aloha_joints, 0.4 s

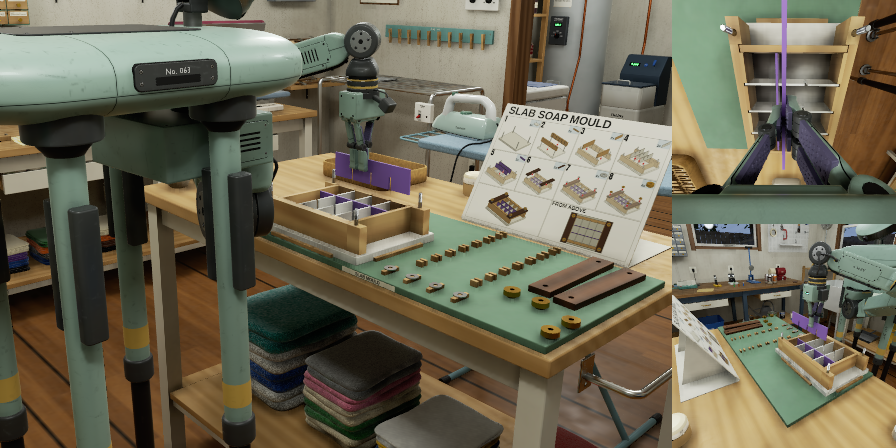R joints -68 110 59 114 59 107 39, 593 29 1019, 2 0 -100, -100 9 -2, 3. Torso joints 585. Base. Camera -531 -917 1354, 71 64 -31, 67 -74 1
[-1.185, 1.912, 1.038, 1.998, 1.027, 1.860, 0.673, 0.02, 0.585, 0.000, 0.000, 0.000]

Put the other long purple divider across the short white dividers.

[-1.439, 1.887, 1.082, 2.124, 1.038, 1.782, 0.840, 0.00, 0.586, 0.000, 0.000, 0.000]
